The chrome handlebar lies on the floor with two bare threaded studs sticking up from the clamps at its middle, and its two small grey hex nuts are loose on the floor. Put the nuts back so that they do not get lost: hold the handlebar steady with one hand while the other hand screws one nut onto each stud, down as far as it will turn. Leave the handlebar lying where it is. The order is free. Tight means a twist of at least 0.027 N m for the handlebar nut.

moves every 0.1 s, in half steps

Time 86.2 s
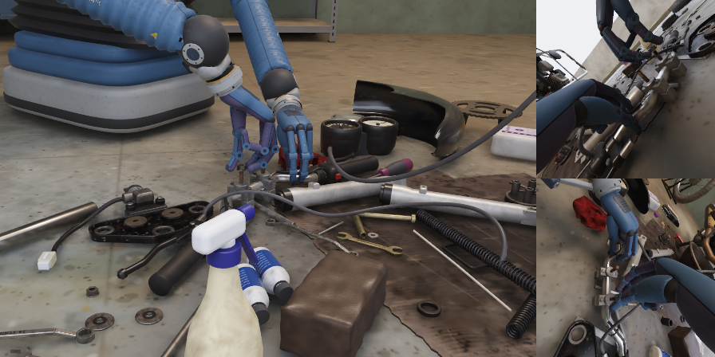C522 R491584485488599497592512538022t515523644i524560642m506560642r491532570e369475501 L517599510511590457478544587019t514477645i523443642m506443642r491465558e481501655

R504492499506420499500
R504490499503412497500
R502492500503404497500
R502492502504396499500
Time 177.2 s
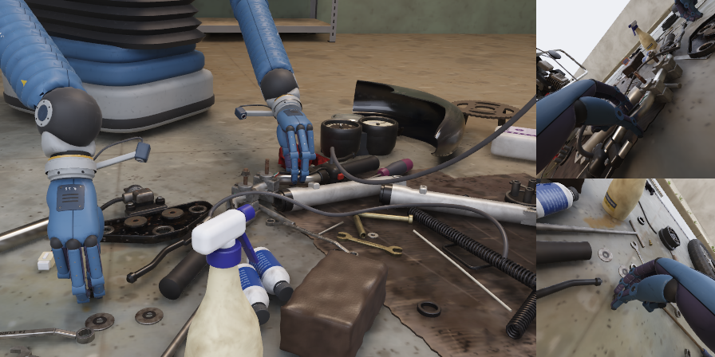C522 R442604412500600509520509402009t514529644i524554642m506552642r491534560e369488515 L518599509511590457478544587034t514483645i523433643m506434642r491469570e480501654

Rt500503500r500500502
R498488500r500499503
R498484500
R498474500
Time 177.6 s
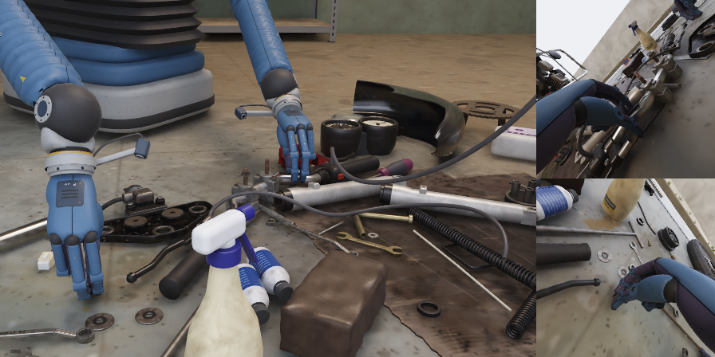C522 R442602413500600509520509402010t514529644i523554642m507553643r491533563e368489515 L518599509511590457478544587034t514483645i523433643m506434642r491469570e480501654

R500460500
R500440500
R500422500
R498412502e454486488
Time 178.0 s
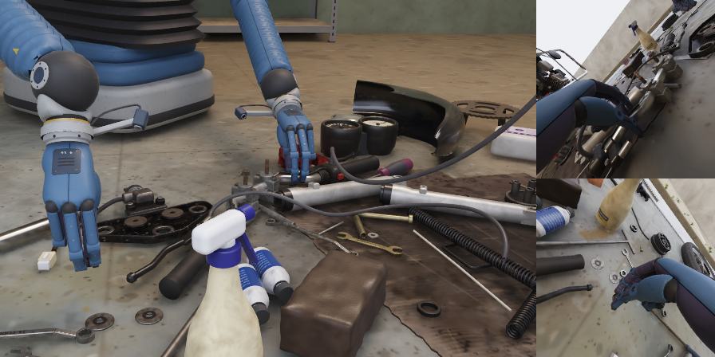C522 R442589412500600508520508402010t514529644i523554642m507553643r491533563e359488515 L518599509511590457478544587034t514483645i523433643m506434642r491469570e480501654

R500408502e458482485
R512416516e467488491
R524426534
R539450557
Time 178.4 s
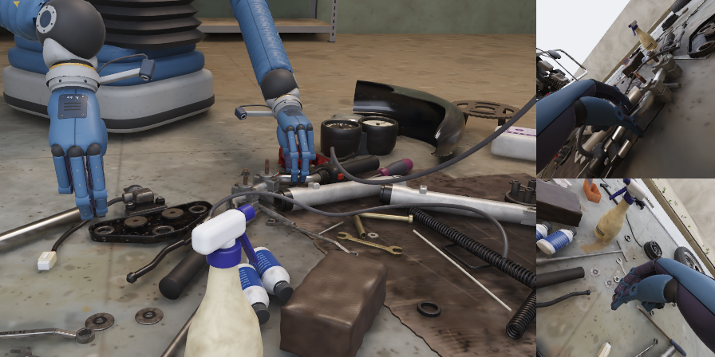C522 R445573417500600508520508402010t514529644i523554642m507553643r491533563e350485513 L518600509511590458478544587034t514483645i523433643m506434642r491469570e480501654

R553474574 L502494500
R560494587502500502500
R562494586
R562496586e526526527
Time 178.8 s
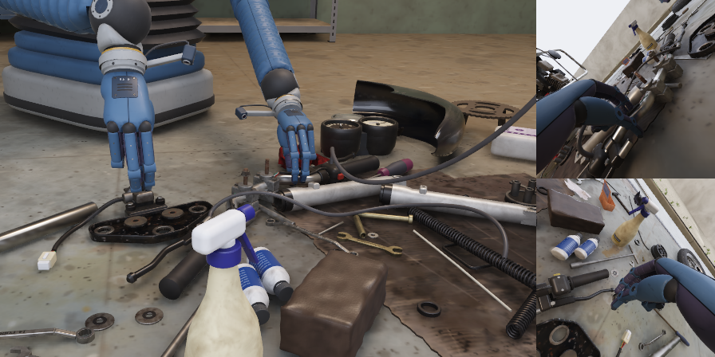C522 R458572435499600509520509402010t514529644i523554642m507553643r491533563e351490519 L518599509511590457478544587034t514483645i523433643m506434642r491469570e481501654

R560496587e528524526
R560496587e531526530 L498496502
R562494586502500502500e536526533
R562496586e540526532
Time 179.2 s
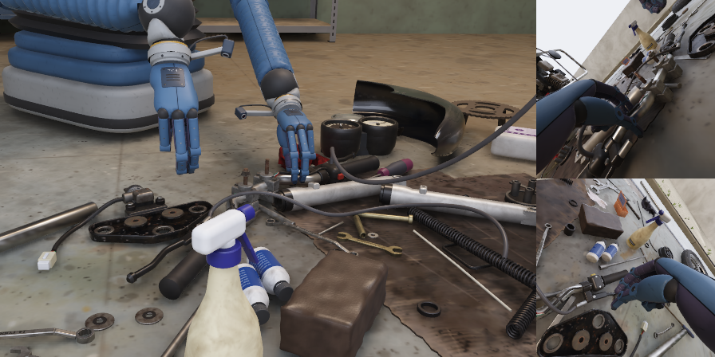C522 R471572454498599510520510402010t514529644i523554642m507553643r491533563e357496525 L518599509511590457478544587034t514483645i523433643m506434642r491469570e481501655

R562496586e540524534
R560494587e540524534
R560494587e543522536
R562496586t501503500e547522537
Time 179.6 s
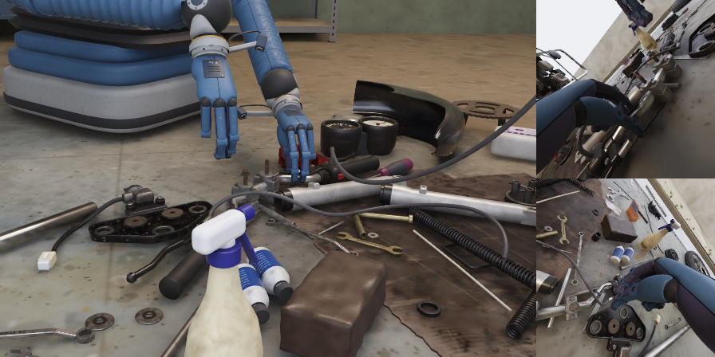C522 R485571472498599510520510402010t514529644i523554642m507553643r491533563e364501533 L518599510511590458478544587034t514483645i523433643m506434642r491469570e480501655

R562496586500500502500e549520536
R560496587e551520538
R560496587e550518538
R556500578
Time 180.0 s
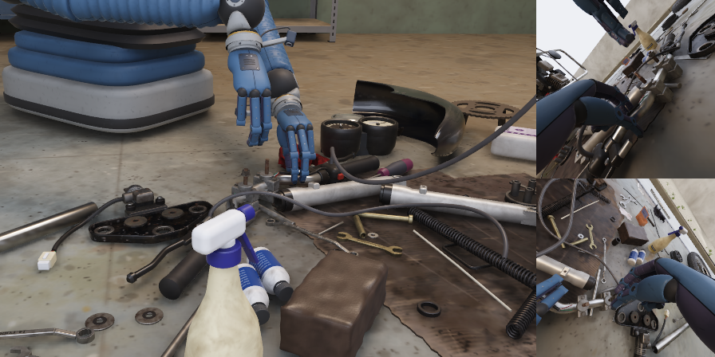C522 R498571490497599510520511402010t515529644i523554642m507553643r491533563e374505541 L518599509511590457478544587034t514483645i523433643m506434642r491469570e481501655

R547506565
R530516541
R512522518
R501518504
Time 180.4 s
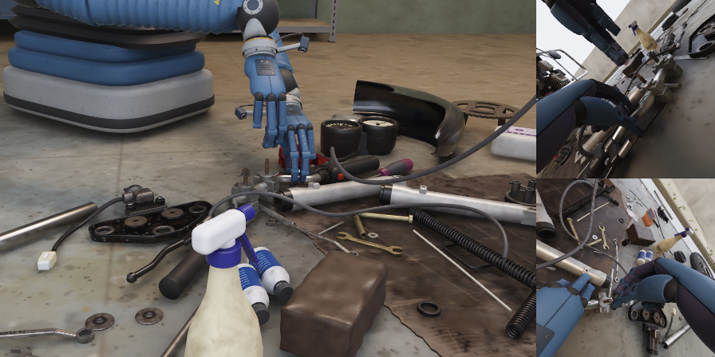C522 R504576497497599510520511403010t515529644i523554642m507553643r491533563e380507546 L518599509511590458478544587034t514483645i523433643m506434642r491469570e480501655

hold
hold
hold
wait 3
R498498500
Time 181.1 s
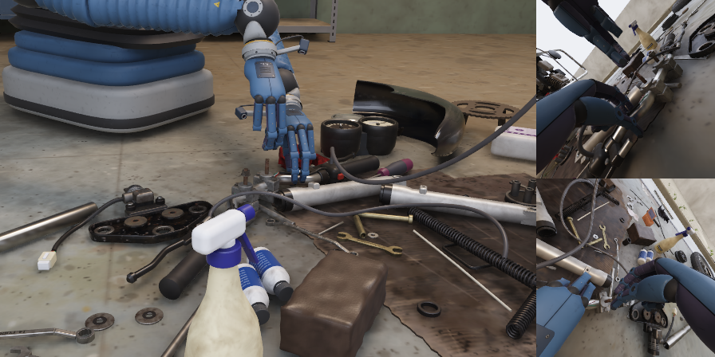C522 R504576497497599510520511403010t515529644i523554642m507553643r491533563e380507546 L518599509511590458478544587034t514483645i523433643m506434642r491469570e481501655

hold
hold
hold
R500502500
R498510500
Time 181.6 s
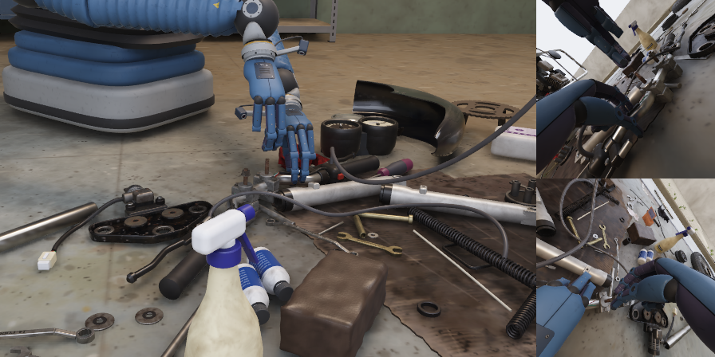C522 R503577497497599510520511403010t515529644i523554642m507553643r491533563e380507546 L518599509511590457478544587034t514483645i523433643m506434642r491469570e480501654

R498516500
R498514500
R498510500500500500500
R498508500
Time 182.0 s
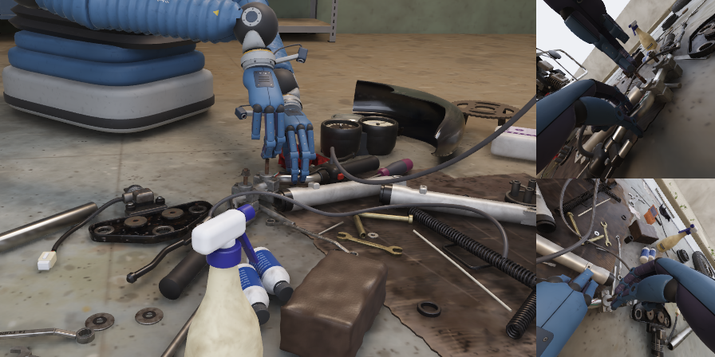C522 R503581497497599511520511403010t515529644i523554642m507553643r491533563e381507547 L518599509511590457478544587034t514483645i523433643m506434642r491469570e481501655

R500504500
R500502500
R500502500
R498502502
